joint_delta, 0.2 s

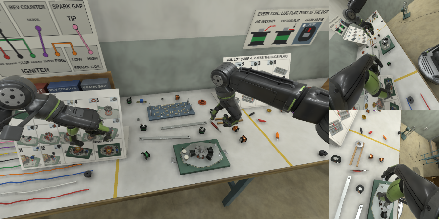R joints 92 26 -95 74 81 -102 144, 562 -179 942, 5 30 -95, -11 -95 -31, 44, tips 15 17 125, 24 76 126, 6 76 125, -10 40 66, -21 39 59. L joints 31 66 -11 123 100 -86 -25, 360 256 1005, -1 0 -100, -36 93 0, 37, tips 15 -11 114, 15 -83 115, 6 -43 74, -10 -40 66, -21 -39 60. Torso joints 407. Base. Head 6 41. Camera 107 10 1384, 75 7 -66, 10 -100 0

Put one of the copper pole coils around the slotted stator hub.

R498572503525485545378499t500500500i500500500m500500501l500500499 L499501501499501500498501t500500500i500500500m500500500l500500500 B500500500 E501500
